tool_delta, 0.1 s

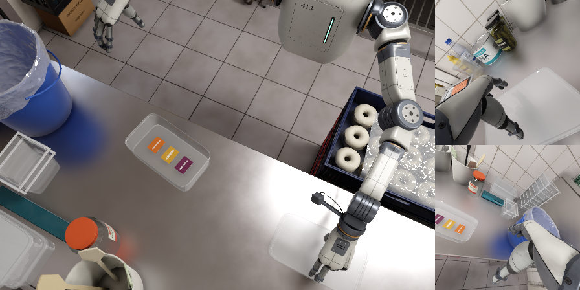R -283 741 657, 0 100 0, -73 0 -68, 96, tips 15 -12 123, 21 106 124, 4 106 125, -13 107 122, -28 104 102. L 254 1019 107, -1 100 -2, 46 2 89, 96, tips 15 12 123, 23 -106 124, 6 -106 125, -10 -40 66, -21 -39 60. Camera 1926, -3 92 40, 100 4 0

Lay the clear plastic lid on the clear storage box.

R500500500 L500500506t500500500i500500500r500500500l500500500
